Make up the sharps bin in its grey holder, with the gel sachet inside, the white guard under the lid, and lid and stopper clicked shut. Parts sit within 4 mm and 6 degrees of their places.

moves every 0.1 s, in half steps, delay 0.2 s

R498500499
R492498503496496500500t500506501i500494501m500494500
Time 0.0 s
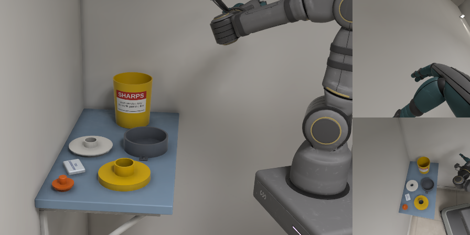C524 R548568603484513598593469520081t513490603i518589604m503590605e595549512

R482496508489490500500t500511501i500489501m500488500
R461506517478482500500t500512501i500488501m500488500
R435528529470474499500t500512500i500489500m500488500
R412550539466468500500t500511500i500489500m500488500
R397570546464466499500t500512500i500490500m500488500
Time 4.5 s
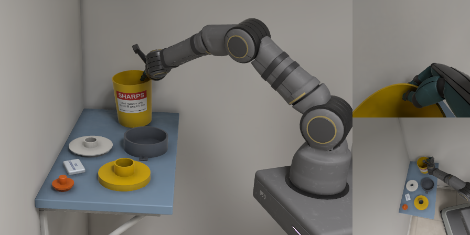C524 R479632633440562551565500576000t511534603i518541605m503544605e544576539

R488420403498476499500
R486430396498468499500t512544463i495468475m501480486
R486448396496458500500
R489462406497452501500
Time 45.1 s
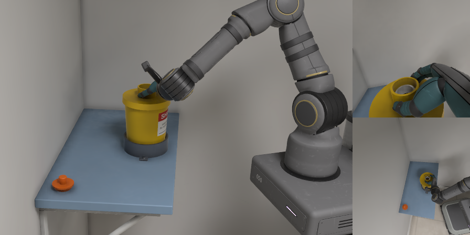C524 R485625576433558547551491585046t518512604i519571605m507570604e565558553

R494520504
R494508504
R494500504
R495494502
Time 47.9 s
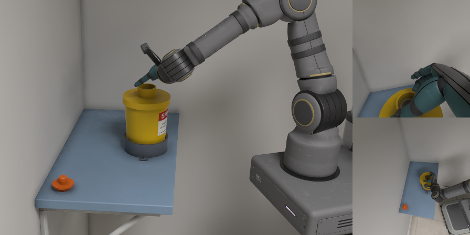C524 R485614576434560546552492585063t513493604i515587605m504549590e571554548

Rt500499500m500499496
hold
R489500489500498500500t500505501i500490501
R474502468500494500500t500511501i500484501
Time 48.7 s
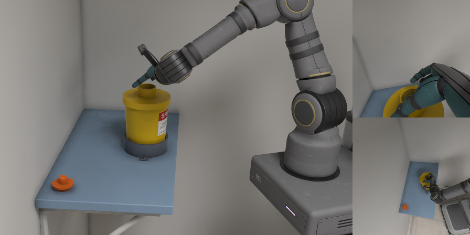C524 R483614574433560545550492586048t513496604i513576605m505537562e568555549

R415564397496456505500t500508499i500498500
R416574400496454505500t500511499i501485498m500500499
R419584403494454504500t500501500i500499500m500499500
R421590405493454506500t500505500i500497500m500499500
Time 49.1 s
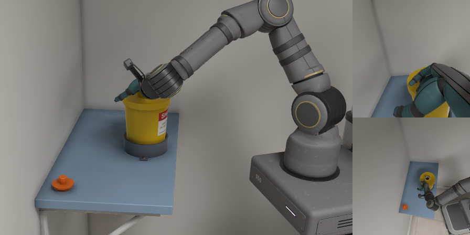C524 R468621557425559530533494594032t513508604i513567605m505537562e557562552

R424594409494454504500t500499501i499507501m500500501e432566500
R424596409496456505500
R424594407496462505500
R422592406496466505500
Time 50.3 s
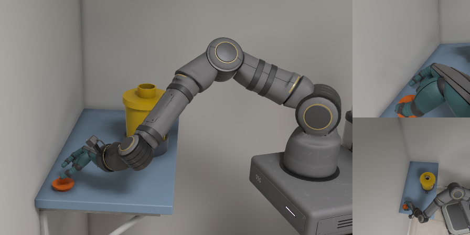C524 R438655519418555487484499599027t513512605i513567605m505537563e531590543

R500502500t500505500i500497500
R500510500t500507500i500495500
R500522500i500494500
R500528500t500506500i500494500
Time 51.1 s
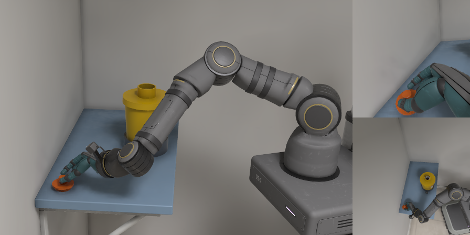C524 R438659518418555487484500599013t513522605i513558606m505537563e530592543

Rt500506500i501494500
R500502500t500504499i501496499m500500499
Rt500509497i501492497m500500498
Rt500513495i501487495m500500497
R500498500
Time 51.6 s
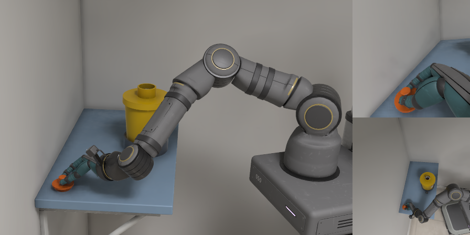C524 R438661519418555487484500599007t513526606i513554606m505537563e529593543

R503486503m500500497e503496510
R507472509500502500500i502488496
R523454530500508500500t501513496m500500497
R541440550500514500500
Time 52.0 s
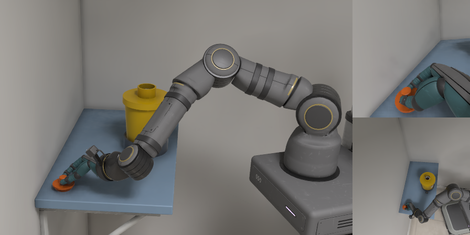C524 R438661518418555487484500599006t513526605i513553605m505537560e529593543

R555426568500520500500
R563418576500526500500m500500497
R566410579500532500500
R567406577500536500500
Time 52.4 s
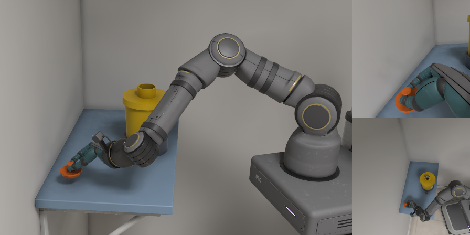C524 R442653525417555491489500599006t513527605i513553605m505537557e533586547

R565402576500540500500m500501498e559434518
R563400576500542500500
R561400575500544500500
R561400575500546500500
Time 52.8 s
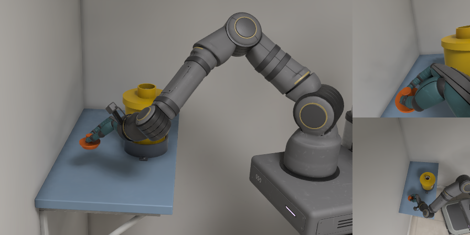C524 R453639537417555506507500600006t513527604i513553605m505537554e542574551

R565404576500548500500
R566410579500550500500
R570420585500550500500e552464498
R573432590501548498500e551468500
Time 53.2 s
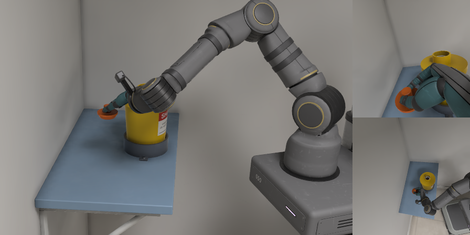C524 R463623550420555525530500595006t513527604i513553605m505538553e552566552

R577450596501544498500e552472503
R577468596501538498500
R568486586500530500500
R555498568500522500500
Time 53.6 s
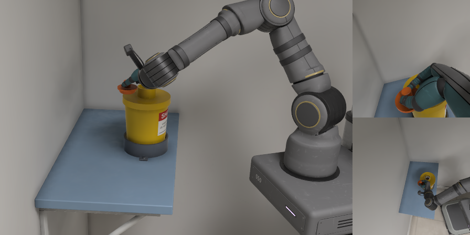C524 R474612564429555545553500585006t513527604i513553605m505538553e560560551

R535504543
R519504524
hold
R501500503
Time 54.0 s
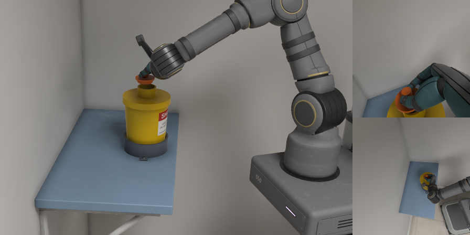C524 R484610576436555554565500576006t513527604i513553605m505538553e567557551

hold
hold
R496510499
R496518499503500499500
R496526499t502512496
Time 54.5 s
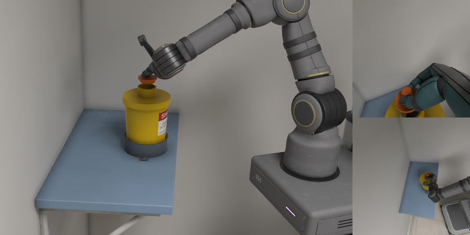C524 R485611577437555554565500576006t513527604i513553605m505538553e567556551

R498526499
R498524499
R498518499
hold
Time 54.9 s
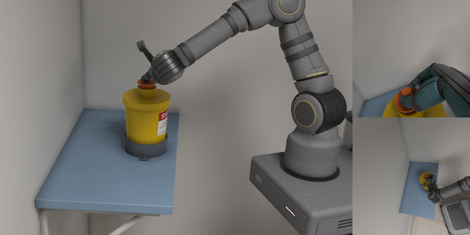C524 R485614577437555555565499576006t513526604i513553605m505538553e565558552

hold
hold
hold
R500508500
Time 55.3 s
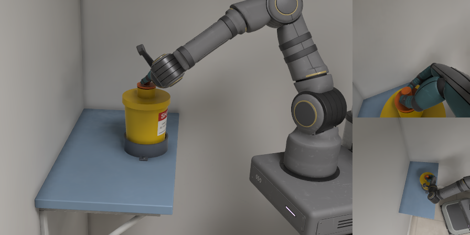C524 R485616577437555555565499576006t514527604i513553605m505538553e564558553

R500516500
R500522500
R500524500
R498524499
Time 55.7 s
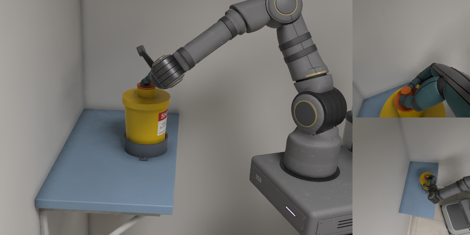C524 R485617577437555555565499576006t514526604i513552605m505538553e564559553

R497524501t497512496
hold
R497520501496500499500
R496512500
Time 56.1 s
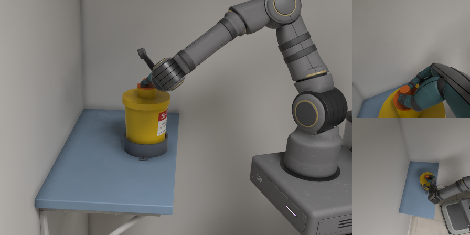C524 R485618577437553556565498576006t517526604i514552605m505538553e563559553

R496502500
R496494500
R496488500e507496503
R498484499
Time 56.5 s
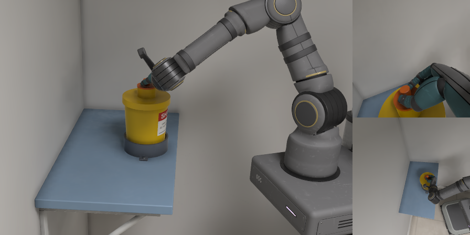C524 R485618577437554556565499576007t516526604i514552605m505538553e563559553

R498484499t500513496
R500486500
hold
hold
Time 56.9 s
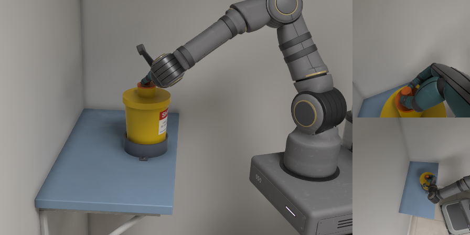C524 R485616577437555555565499576006t513526604i513552605m505538553e564558553

hold
Rt503512497i502488496
hold
R498500499
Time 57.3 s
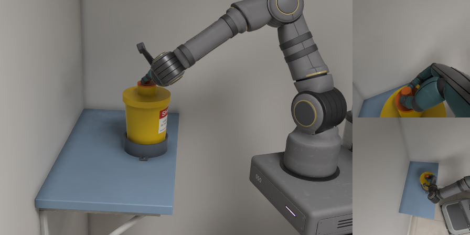C524 R485615577437555555565499576006t513526604i513552605m505538553e565558553

R496502499
R496508499
R496514499
R498514499
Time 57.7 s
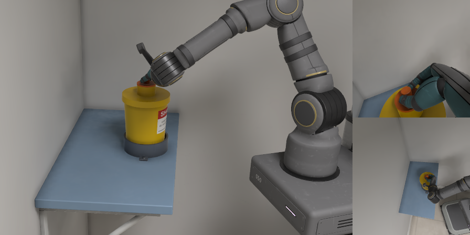C524 R484615577437555555565499576007t514526605i513552605m505538553e564558553

R500510500
hold
hold
hold
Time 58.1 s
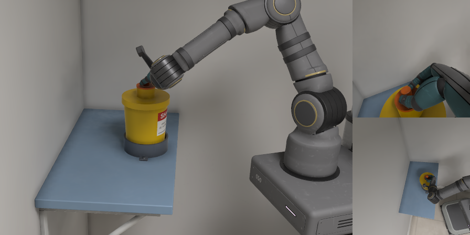C524 R484617577437555555565499576006t515526605i513552605m505538553e563559554

R497502501t500510497i501491497
R497500501t500503499i500497499
R497498501t500499500i500501500
R497492501t500499500i500501500
R498474499t500498500i500502500
R501452496t500498500i500502500
R516426485t500494500i500505500m500500501
R532408472t499489500i500511500m500499505
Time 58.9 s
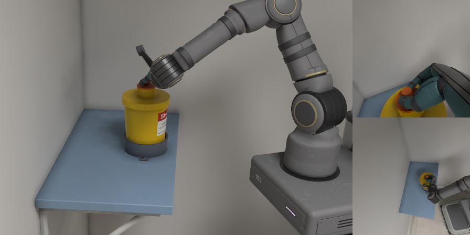C524 R484616577437555555565499576010t515524605i513554605m505538553e564559553

R554404454t499485500i500515500m500498506
R567412442t499483500i500518500m500499506
R568438438t499482500i500518500m500500505e596476333
R560462444t499482499i500517499e581496338
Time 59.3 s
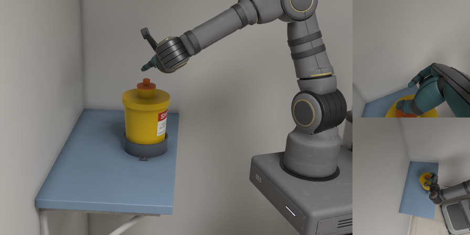C524 R488603574437555555565500576024t514514605i513565605m505537557e573553545

R540482462t499486498i500512498e554508386
Rt500493498e528508438
R507496492
hold
